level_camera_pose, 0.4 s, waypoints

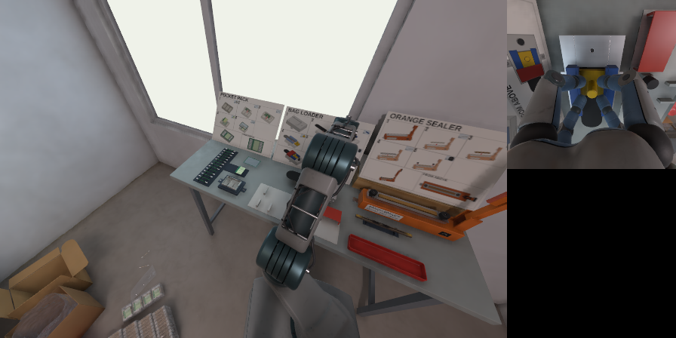R 315 590 521, -1 100 1, -95 -1 -32, 34, tips 0 -27 157, 27 0 157, 0 27 157, -27 0 158. Base. Camera 1520, 0 71 70, 100 0 0
R579647380499600501405499468034t500500500i500500500m500500500r500500500 B500500500

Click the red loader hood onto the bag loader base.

R579643379499600501405499468059t500482500i518500500m500518500r482500500
